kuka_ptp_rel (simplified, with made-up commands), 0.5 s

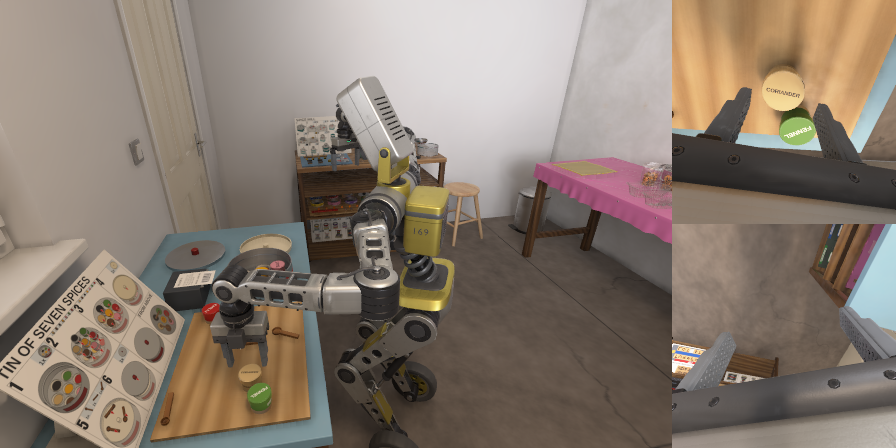R joints 142 72 -109 111 -64 113 -107, 330 -340 1077, 0 0 -100, 53 85 0, 110. L joints 81 114 -82 105 -87 90 -78, 225 569 890, -1 0 -100, -93 -38 1, 66. Torso joints 329. Base. Camera -204 1027 1508, 36 -83 -43, -92 -38 -4

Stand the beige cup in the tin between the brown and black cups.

R: PTP_REL {A1 -0.06, A2 0.13, A3 -0.04, A4 0.17, A5 -0.09, A6 -0.09, A7 0.02}
L: PTP_REL {A1 0.14, A2 -0.39, A3 -6.25, A4 -0.03, A5 -1.63, A6 -5.93, A7 0.10}
SET_torso({t1 1.0})
